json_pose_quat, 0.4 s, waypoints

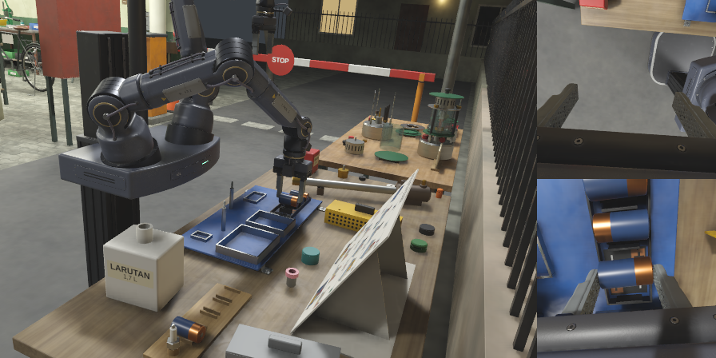R 449 126 72, -1 0 -100, 100 0 -1, 60. L 161 467 471, 0 0 -100, 0 -100 0, 110. Base. Camera 891 -1067 592, -37 86 -35, 90 42 7
{"right": {"position": [0.449, 0.126, 0.072], "rotation": [0.002, -0.708, -0.706, 0.004], "gripper": 0.060}, "left": {"position": [0.161, 0.467, 0.471], "rotation": [0.000, 1.000, 0.000, -0.001], "gripper": 0.110}, "base": [0.000, 0.000, 0.000]}

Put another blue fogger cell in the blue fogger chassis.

{"right": {"position": [0.450, 0.126, 0.054], "rotation": [0.002, -0.708, -0.706, 0.000], "gripper": 0.052}, "left": {"rotation": [0.000, 1.000, 0.000, 0.000]}}
